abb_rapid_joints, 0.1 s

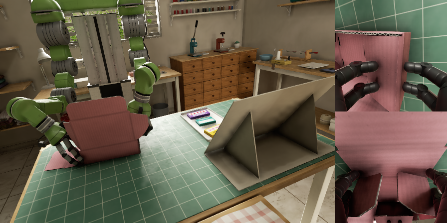R joints 10 -2 31 80 164 139 -47, 495 -123 24, 5 57 -82, -100 7 -1, 111, tips 18 -62 148, 18 65 146, -18 78 145, -18 -80 144. L joints -2 -6 53 65 147 143 41, 502 86 56, -2 -37 -93, 5 93 -37, 36, tips 18 26 131, 18 -26 130, -18 -26 130, -18 26 130. Torso joints 738. Base. Camera 1206 88 453, -89 19 -41, 25 96 -9
T_ROB_R: MoveAbsJ [9.5,-1.5,30.7,79.6,163.7,138.5,-46.7], vmax, fine, tool0;
T_ROB_R: g_MoveTo 110.9;
T_ROB_R: Set_thumb [17.8,-61.6,147.8];
T_ROB_R: Set_index [18.4,65.2,145.9];
T_ROB_R: Set_middle [-18.4,77.5,144.9];
T_ROB_R: Set_ring [-18.4,-79.6,144.1];
T_ROB_L: MoveAbsJ [-2.5,-5.5,52.6,65.0,146.7,143.5,41.3], vmax, fine, tool0;
T_ROB_L: g_MoveTo 36.2;
T_ROB_L: Set_thumb [18.3,25.8,130.7];
T_ROB_L: Set_index [18.4,-26.4,130.3];
T_ROB_L: Set_middle [-18.4,-25.9,130.0];
T_ROB_L: Set_ring [-18.4,26.2,130.3];
Set_torso [737.8];
Set_base [0.0,0.0,0.0];

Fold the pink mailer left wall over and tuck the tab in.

T_ROB_R: MoveAbsJ [9.4,-1.0,29.7,78.6,164.6,137.4,-46.9], vmax, fine, tool0;
T_ROB_R: g_MoveTo 95.7;
T_ROB_R: Set_thumb [19.8,-54.6,148.8];
T_ROB_R: Set_index [18.4,51.2,148.9];
T_ROB_R: Set_middle [-18.4,71.5,147.9];
T_ROB_R: Set_ring [-18.4,-77.6,145.0];
T_ROB_L: MoveAbsJ [-2.5,-5.2,52.4,64.7,146.8,143.4,41.4], vmax, fine, tool0;
T_ROB_L: g_MoveTo 35.4;
T_ROB_L: Set_thumb [18.3,25.2,130.1];
T_ROB_L: Set_index [18.4,-25.8,130.5];
T_ROB_L: Set_middle [-18.4,-25.1,130.2];
